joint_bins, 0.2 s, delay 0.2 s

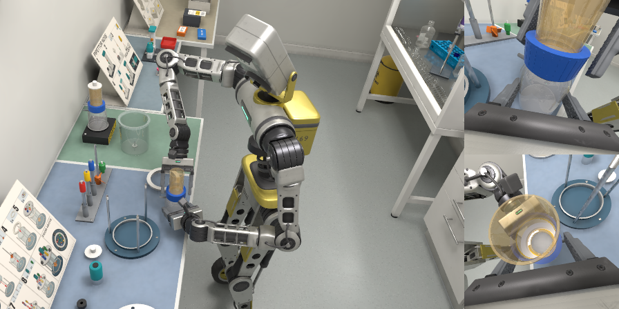R joints 90 31 -125 123 -135 27 37, 329 12 912, 12 60 -79, 98 -21 -1, 85. L joints -12 15 -16 103 -102 59 -80, 329 19 836, 22 -90 -36, -97 -24 0, 79. Torso joints 478. Base. Camera 554 1146 2048, -27 -73 -63, -96 25 12

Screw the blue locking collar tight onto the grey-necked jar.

156 97 93 122 143 85 127 198 128 128 128 129 127 128 129 164 127 128 128 128
